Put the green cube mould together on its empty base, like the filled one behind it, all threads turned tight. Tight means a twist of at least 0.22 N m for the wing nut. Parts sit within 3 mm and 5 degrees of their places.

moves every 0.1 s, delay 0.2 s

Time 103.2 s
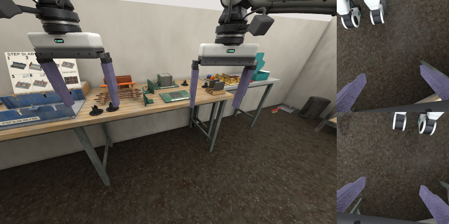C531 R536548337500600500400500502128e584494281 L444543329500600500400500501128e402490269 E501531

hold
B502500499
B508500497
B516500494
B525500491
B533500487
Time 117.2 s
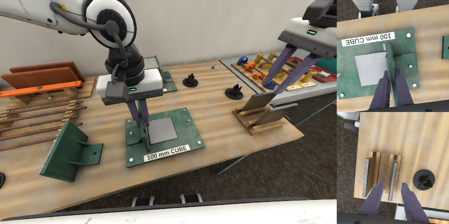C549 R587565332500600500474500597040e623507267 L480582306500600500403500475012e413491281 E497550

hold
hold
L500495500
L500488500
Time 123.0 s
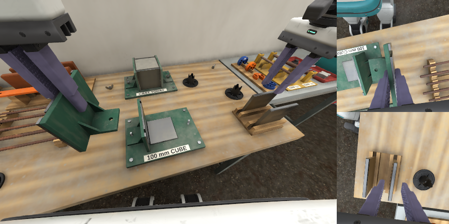C549 R587565332500600500474500597040e623507267 L455549294499600500402499481012e388490256 E497550

L550494517501498499500e544486522
L550494518501498499500e545489520
L550498518501498499500e546494520
L549503517e545498519
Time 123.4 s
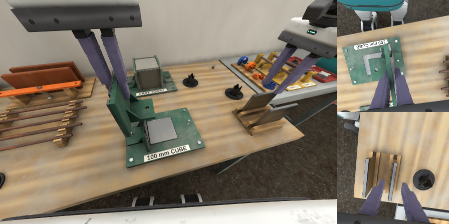C549 R587565332500600500474500597040e623507267 L477547302499600500402499478012e408482268 E497550

L545511515501499499500e542503518
L539517514500498499500e537507516
L530525512e529509515
L522530509501499499500e521510514
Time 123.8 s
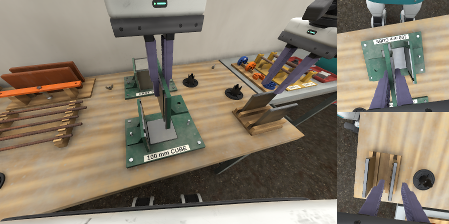C549 R587565332500600500474500597040e623507267 L498552309499600500403499476012e428481277 E497550

L513532506e513511512
L507530504e508510509
L502521502e503507506
L500511500e501504504
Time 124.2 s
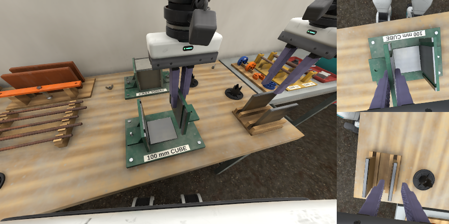C549 R587565332500600500474500597040e623507267 L507567312500600500403500475012e438486283 E497550

L499502500e500501501
Le499499500
hold
hold
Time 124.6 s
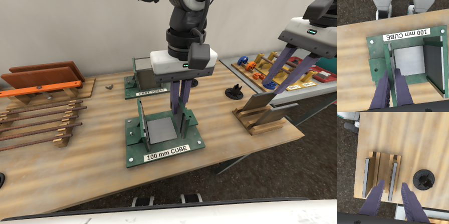C549 R587565332500600500474500597040e623507267 L507573313500600500403500475012e439489285 E497550

hold
hold
hold
L500495499
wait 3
L500498500
L500502500
